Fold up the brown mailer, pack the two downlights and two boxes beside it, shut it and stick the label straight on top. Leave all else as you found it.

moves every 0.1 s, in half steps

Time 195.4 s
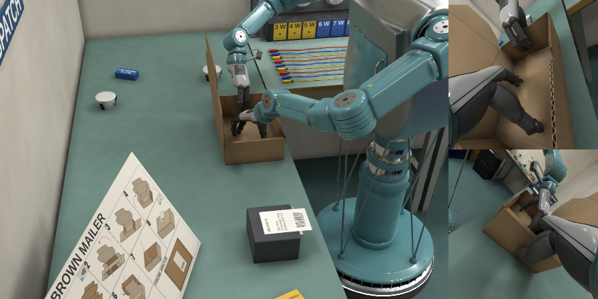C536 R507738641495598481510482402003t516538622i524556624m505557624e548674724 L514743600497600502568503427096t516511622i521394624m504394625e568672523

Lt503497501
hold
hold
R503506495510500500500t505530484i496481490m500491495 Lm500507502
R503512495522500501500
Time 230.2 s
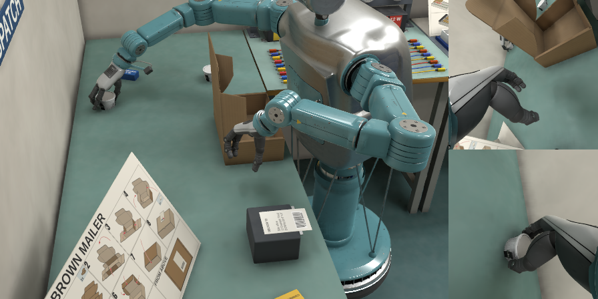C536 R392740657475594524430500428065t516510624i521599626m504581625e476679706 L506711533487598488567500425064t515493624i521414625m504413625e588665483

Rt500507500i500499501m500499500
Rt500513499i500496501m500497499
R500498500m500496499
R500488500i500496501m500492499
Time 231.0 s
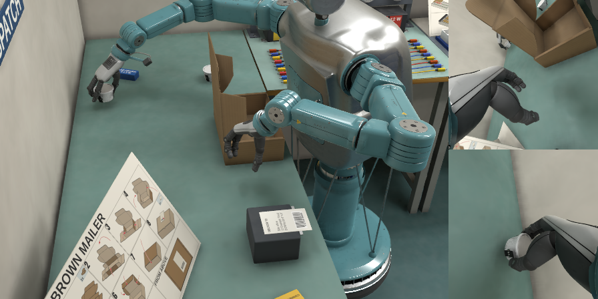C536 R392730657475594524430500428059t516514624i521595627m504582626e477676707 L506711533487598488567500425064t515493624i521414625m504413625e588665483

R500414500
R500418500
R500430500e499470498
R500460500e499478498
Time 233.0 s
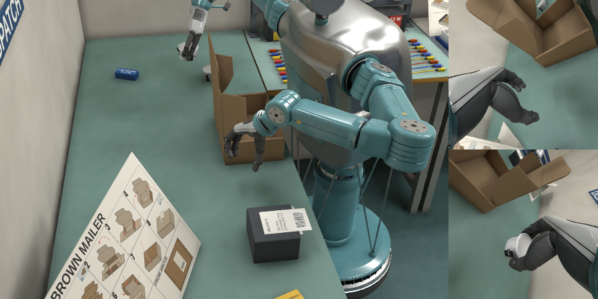C536 R467699668465594503490500400059t516514624i521595627m504582626e524674743 L506711533487598489567500425064t515493624i521414625m504413625e588665483

R522498503
R502500500500498498500
hold
R500498500500500498500
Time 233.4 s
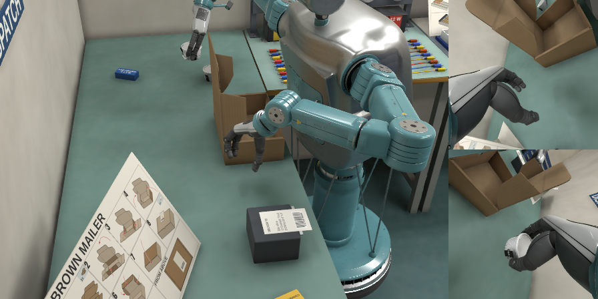C536 R468699668466594503492500400059t516514624i521595627m504582626e526675744 L506711533487598489567500425064t515493624i521414625m504413625e588665483

hold
R500500500 B496502500
B487509500
B475517500
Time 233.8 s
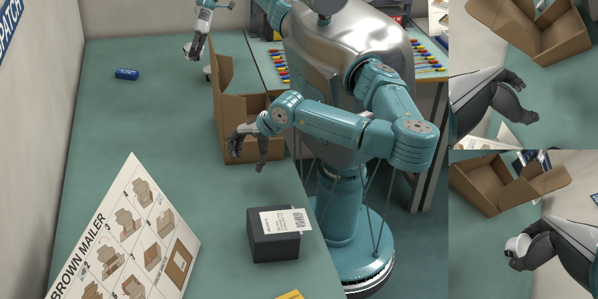C536 R472699668467594503492500400059t516514624i521595627m504582626e528675743 L510712533487598488567500425064t515493624i521414625m504413625e591665483

B464525500
B457530500
B455531500
B457530500
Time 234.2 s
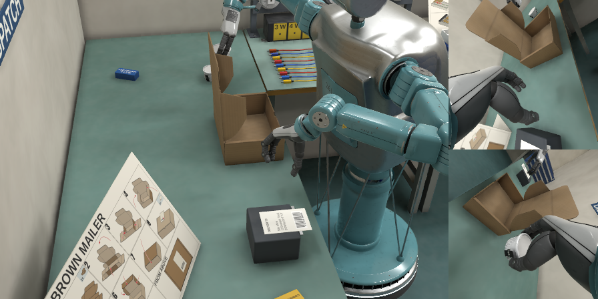C536 R495699663466594503492500400059t516514624i521595627m504582626e549675739 L533711527487598489567500425064t515493624i521414625m504413625e612665478

B462526500
B472519500
B485510500
B495505500
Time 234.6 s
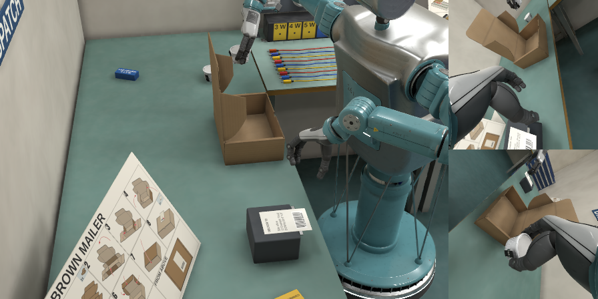C536 R508699660466594503492500400059t516514624i521595627m504582626e565675735 L546711525486598489567500425064t515493624i521414625m504413625e628665475

B496510500
B491523500
Rt498511499i499498500m501491498 B485536500
B481546500
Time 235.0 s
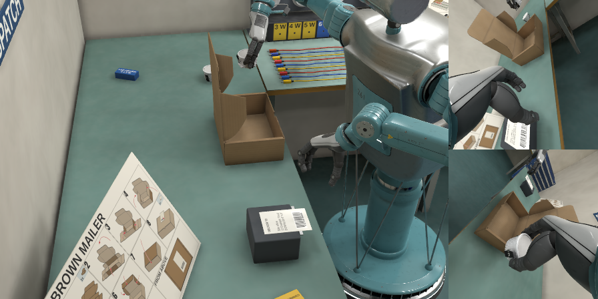C536 R516699651466594503492500400060t515513624i521595627m504581626e572675728 L554711516487598488567500425064t515493624i521414625m504413625e634665468

B479552500
B478555501
Rt501513499m501493498 B478553501
B480548500
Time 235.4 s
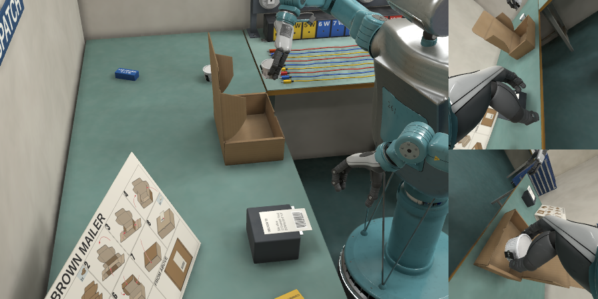C536 R534699632466594503492500400060t514512625i521594627m504581625e589675710 L572711497487598489567500426064t515493624i521414625m504413625e653665450

B483539500
B488528500
B494515500
B502506500
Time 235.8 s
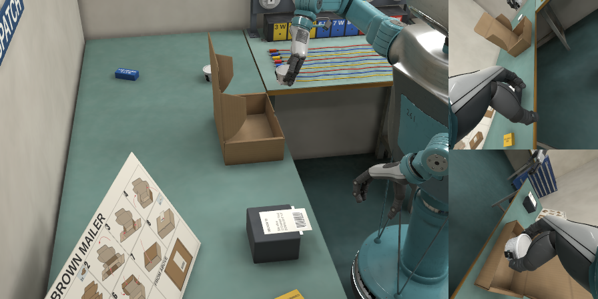C536 R542699624466594503492500400060t515512625i521594627m505581625e600675700 L580711489487598489567501426064t515493624i521414625m504413625e663665439

B515505500
B529510500
B539515500
B541517500
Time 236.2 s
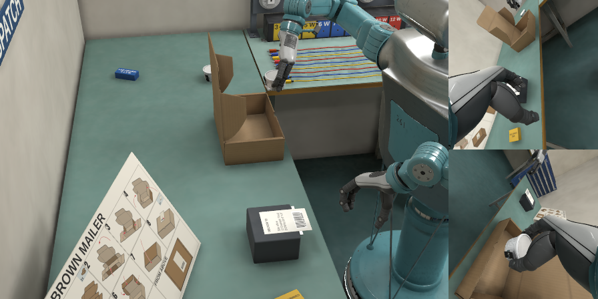C536 R531699614466594503492500400060t515512625i521594627m505581625e591675692 L570712479487598488567500426064t515493624i521414625m504413625e654665432

B535514500
B521509500
hold
Rt502513499i499499500
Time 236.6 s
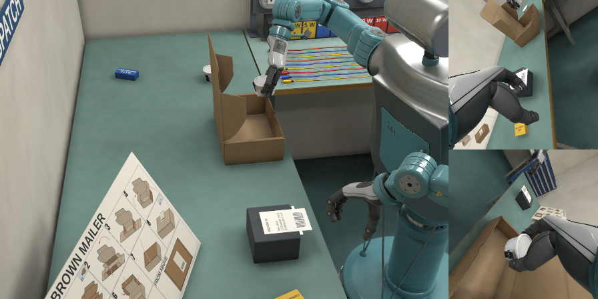C536 R525699608466594503492500400060t515512625i521594627m505581625e583675684 L563711473487598489567500426064t515493624i521414625m504413625e646665424

hold
hold
hold
hold
